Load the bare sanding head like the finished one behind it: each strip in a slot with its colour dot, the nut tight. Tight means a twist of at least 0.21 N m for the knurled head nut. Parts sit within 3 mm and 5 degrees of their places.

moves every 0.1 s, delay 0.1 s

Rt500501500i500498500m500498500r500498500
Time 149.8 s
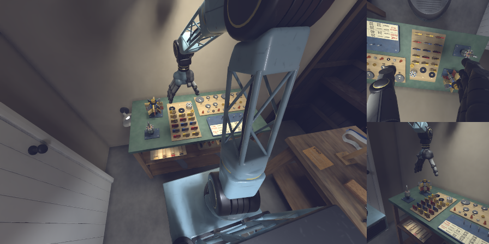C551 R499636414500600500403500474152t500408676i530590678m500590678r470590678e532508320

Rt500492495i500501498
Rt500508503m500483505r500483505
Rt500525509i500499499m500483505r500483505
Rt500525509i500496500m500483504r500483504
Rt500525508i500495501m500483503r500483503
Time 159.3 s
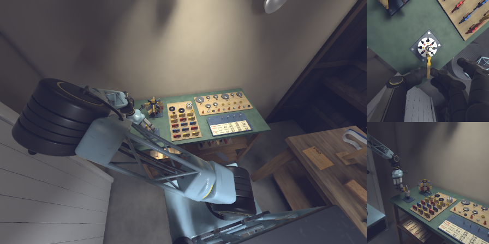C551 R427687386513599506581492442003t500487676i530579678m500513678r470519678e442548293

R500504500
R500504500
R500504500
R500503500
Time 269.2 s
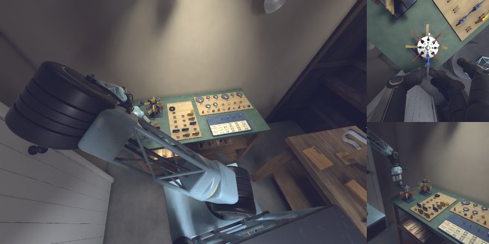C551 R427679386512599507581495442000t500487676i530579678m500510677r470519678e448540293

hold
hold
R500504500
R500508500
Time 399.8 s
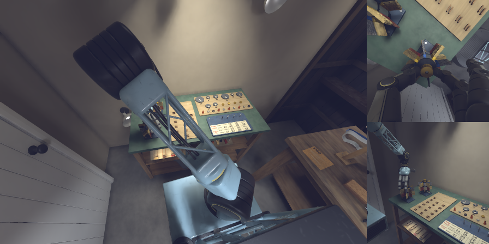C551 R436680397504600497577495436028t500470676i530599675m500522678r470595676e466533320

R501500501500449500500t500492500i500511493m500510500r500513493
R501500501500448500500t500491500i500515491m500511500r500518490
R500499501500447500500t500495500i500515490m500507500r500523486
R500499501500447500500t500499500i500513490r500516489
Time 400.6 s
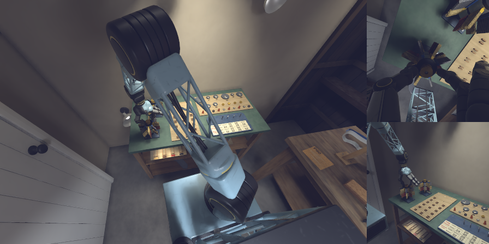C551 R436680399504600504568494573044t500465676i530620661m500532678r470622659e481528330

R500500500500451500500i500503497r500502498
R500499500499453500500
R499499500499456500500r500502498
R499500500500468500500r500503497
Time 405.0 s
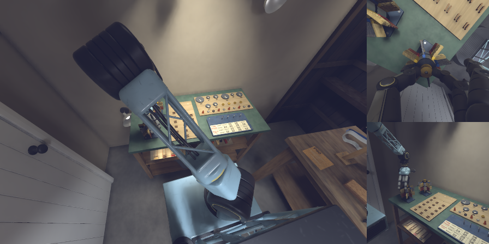C551 R436680397504600496563494422023t500472675i530595677m500518677r470600674e463535319

Rr500495502
hold
hold
R500498500500504500500
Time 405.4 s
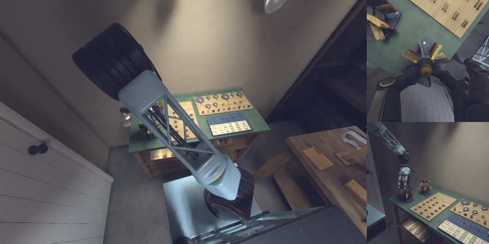C551 R436680397504600495562494422023t500472675i530595677m500518677r470595676e463535319

R500499500500508500500e494502495
R500499500500511500500e488505490
R500499501501512500500e485508487
R500499501500509500500
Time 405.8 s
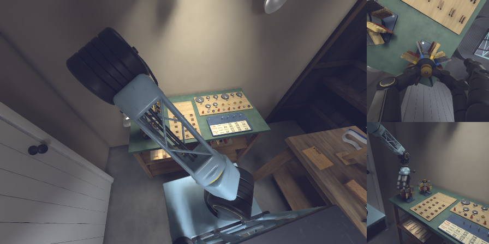C551 R436680397503600495552494415023t500472675i530595677m500518677r470595676e461536317

hold
R500499501500501500500
hold
hold
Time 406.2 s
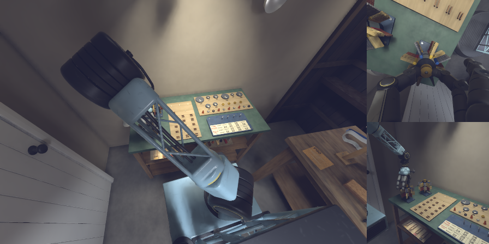C551 R436680397503600495547494412023t500472675i530595677m500518677r470595676e458537315

R500499501500504500500e493503494
R500499500500509500500e486508489
R500499500500512500500e483511486
R500499500500512500500e483512486
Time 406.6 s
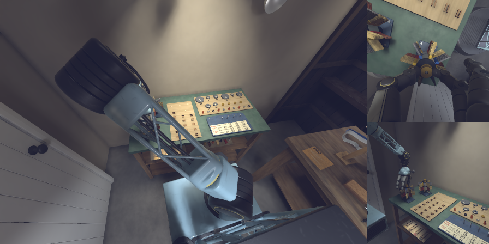C551 R436680397502600495538494408023t500472675i530595677m500518677r470595676e454540311

R500499500500509500500
hold
hold
hold
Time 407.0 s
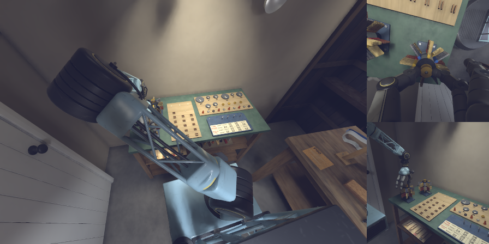C551 R435680397502600494531494405023t500472675i530595677m500518677r470595676e451542309

R500499501501502500500t500511497m500482493e495504495
Rt500503500m500496499e491507493
R500499500500499500500t500499500m500499500e490507493
R500500500500492500500m500500499e495503497
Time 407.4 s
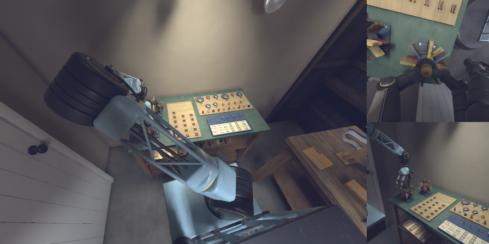C551 R435680397502600495530495405025t500471675i530595677m500520678r470595676e449543308

R501500500500477500500t500499499m500500499
R501500500500462500500m500500499e515489510
R502500501500453500500t500496500m500503500
R501500501500450500500t500492500i500512493m500510500r500512494
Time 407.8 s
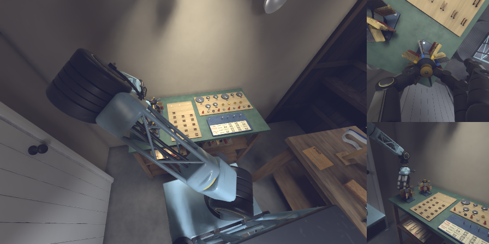C551 R436680397504600496572494431030t500469675i530595677m500522678r470595676e453541310

R500500501500448500500t500490501i500519490m500513500r500517491
R500500500500448500500t500494501i500520488m500509500r500517490
R501500500500448500500t500498501i500516489m500503501r500516489
R501500500500448500500t500502500i500506495r500514490
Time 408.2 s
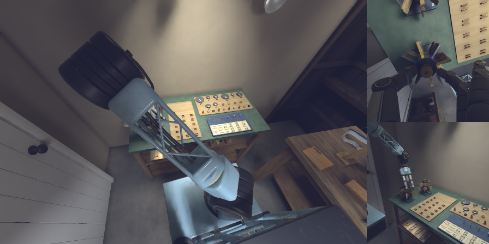C551 R436680398506600500600494500048t500461676i530614666m500533678r470613666e461535315

R500500501500450500500t500503500i500507495m500499500r500510492
R500500501500454500500t500504500r500505495
R500499501500465500500r500502498
R500499500500479500500i500507494r500505496
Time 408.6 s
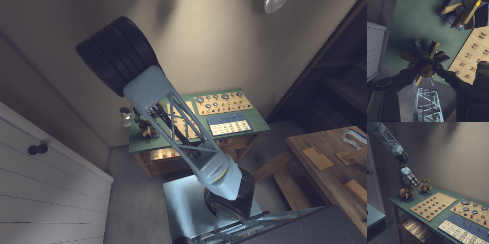C551 R436680398505600503582494557044t500464676i530619662m500532678r470620661e466532319

R500500500500491501500r500505496
R500500500
hold
hold
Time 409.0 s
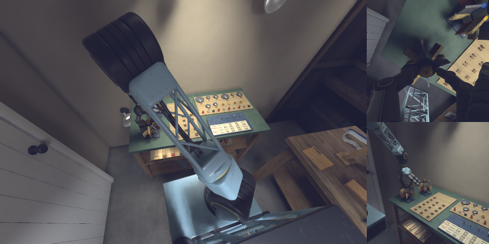C551 R436680398504600504574495567043t500465676i530625657m500532678r470624658e469531320

R500500499500498500500
R500500500500495500500t500504500m500496500
R500499500500495500500t500505500m500495500
R500499500500495500500
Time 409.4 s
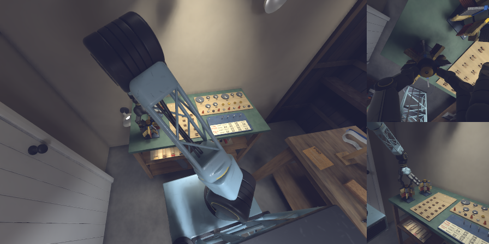C551 R436680398504600504570495571038t500468676i530625657m500529678r470623658e470531321

R501500500500496499500t500505500m500495500
R501500500499497500500t500505500m500495500
R500500500499498500500t500499500m500495500
R501500501500500500500t500499500m500495500
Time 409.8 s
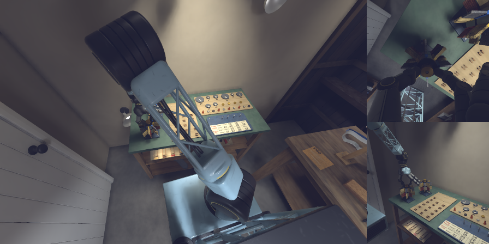C551 R436680398504600503567495574030t500471676i530625657m500524678r470623658e471530321

R501500500500504500500m500495500
R501500500500510500500m500499500
R501500500500523500500t500508498i500499501m500491497r500500499
R500500499500536500500t500515495i500495504m500481492r500496503
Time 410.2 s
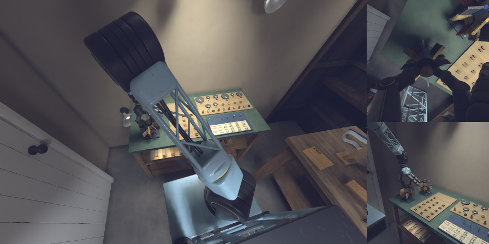C551 R436680398504600503579495562028t500469676i530625657m500521678r470623659e469531320

R500500499500545500500t500520493i500491508m500474488r500493506
R500499500500549500500r500493506
R500499499500551499500i500492506m500474489r500494504
R500499499500552499500t500518494i500492506r500495504
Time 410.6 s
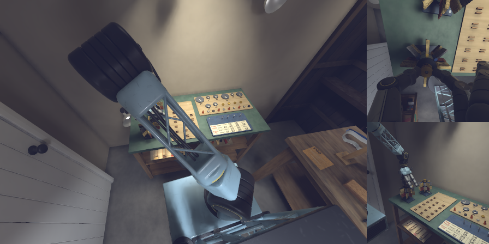C551 R436680398505600500600495507024t500472675i530617664m500520677r470614666e463534317

R500500500501549500500i500492506m500474489r500495503
R501500500501546500500i500492505r500494504
R502499503500534500500i500496503
R503499504500520499500r500495503
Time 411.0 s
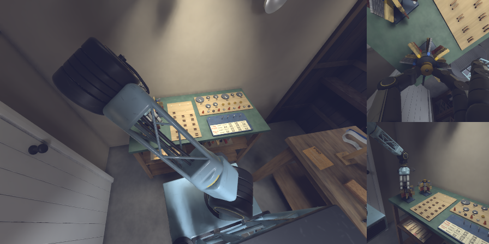C551 R435680397504600497579495439023t500473675i530606671m500519677r470606671e455539311

R503500502500509500500i500498501
Ri500500499
hold
Rr500498501
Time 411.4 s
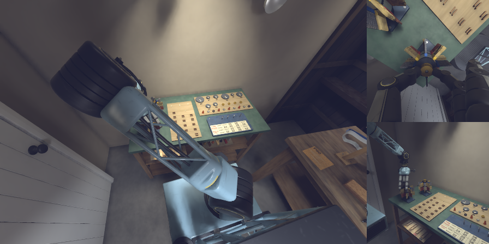C551 R435680397504600496574495433023t500473675i530602674m500519677r470603673e454540311

hold
R502499502500504499500
R502499501500508499500
R502499501500511500500m500474488r500498501
R502499501500512500500
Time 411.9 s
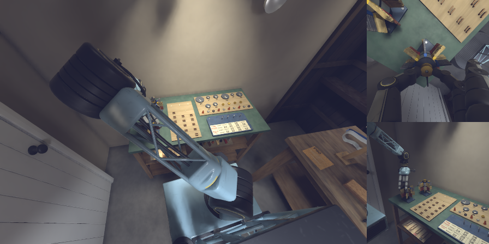C551 R436680397504600496569494428023t500473675i530602674m500519678r470602674e453540310

R502499501500508500500
hold
R501499500500501500500
hold
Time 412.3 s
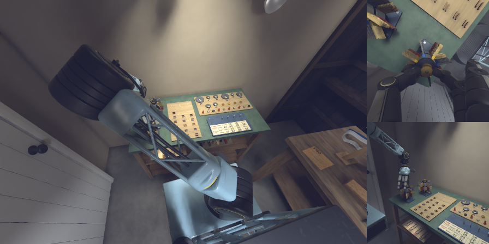C551 R435680397503600496562494422024t500472675i530602674m500520678r470600674e453541310

Rt500515495i500506497m500478490r500499500
Rt500506499i500502499m500490497
Rt500499500i500499500m500500501r500501500
R501498500m500501500r500501500
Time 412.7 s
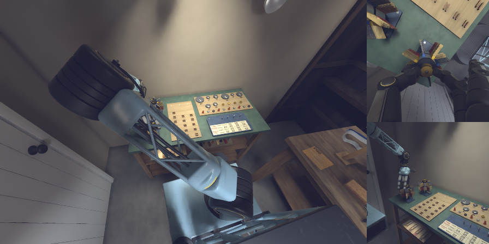C551 R435680397504600496562494422026t500471676i530604673m500521678r470599675e453541310

R501498500
R501498500t500500499m500500499
R501497500t500498499i500505498m500503499r500504497
R500494500t500494500i500509495m500509500r500509494
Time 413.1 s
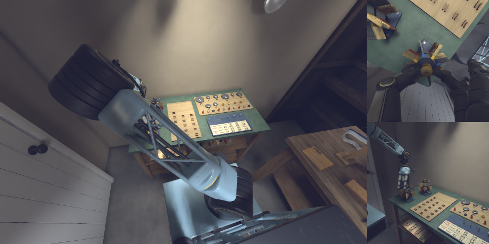C551 R436679397504600495562494422029t500469675i530602674m500522678r470600674e453541310

R500490500t500489500i500514491m500513500r500514491
R500478500t500488500i500512491m500514500r500516489
R501463500500498500500t500488500i500508494m500512500r500515489
R502451498500491500500t500488500i500505496m500512500r500511492
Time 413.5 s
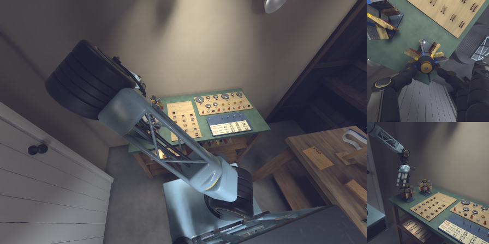C551 R436670397504600496562494422055t500458675i530614666m500537678r470617663e456536307

R504447495500482500500t500488500i500506495m500512500r500507494e524473483
R506449492500472500500t500488500i500505496m500512500
R508455490500464500500t500487500i500505496m500512500
R508470490500462499500t500487500i500505496m500512500r500504496
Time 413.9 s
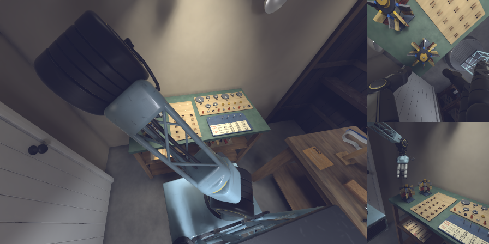C551 R438649394504600498587495451082t500445676i530619662m500551678r470621660e469524301

R507487491500465499500t500487500i500505495m500512500
R504500494499475499500t500487500i500504496m500512500r500503497
R503506497499486500500t500487500i500504496m500512500r500503497
R502506499t500489500m500512500
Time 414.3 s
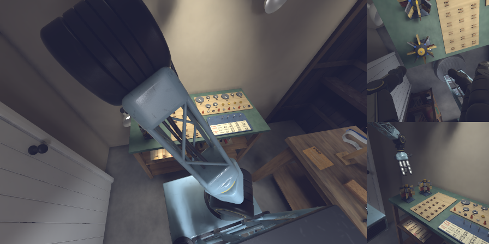C551 R440647392506600499599494487111t500430676i530620661m500565678r470620661e475520300

R501503500500499500500t500489500m500511500r500503497
R500500500t500489500m500511500
Rt500489501m500511500
Rt500489501m500511500r500503497
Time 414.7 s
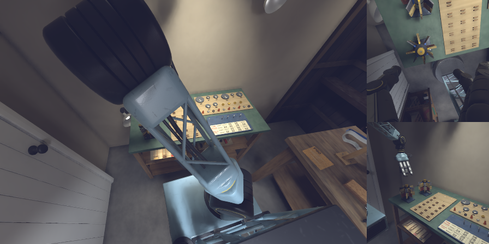C551 R440647392506600499599494488138t500418676i530621660m500579678r470619662e475520300

Rt500490500m500511500
Ri500505496r500503497
Rr500503497
Rr500503497
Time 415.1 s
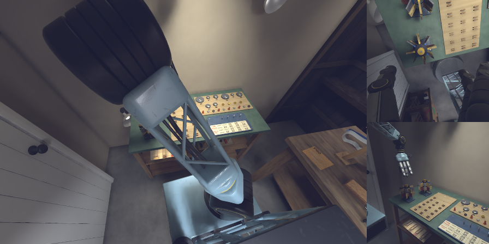C551 R440647392506600499599494488152t500408676i530624658m500590678r470617664e475520300

Ri500501499
Rr500505496
Rr500506495
hold
Rr500505496
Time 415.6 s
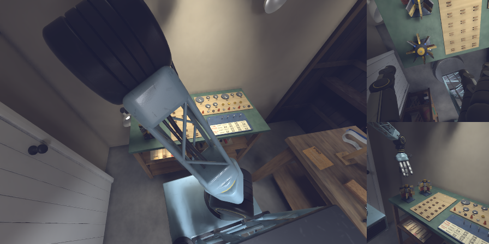C551 R440647392506600499599494488152t500407676i530625657m500590678r470618663e475520300

Rr500505496
hold
Rr500504496
hold
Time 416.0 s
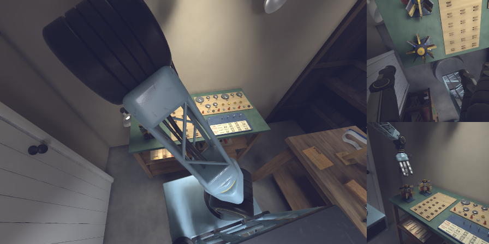C551 R440647392506600499599494488152t500407676i530625657m500590678r470623659e475520300

Rr500502498
hold
hold
hold
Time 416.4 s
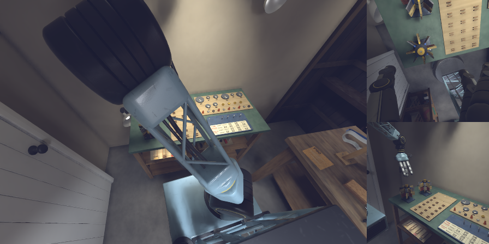C551 R440647392506600499599494488152t500407676i530625657m500590678r470624658e475520300

done
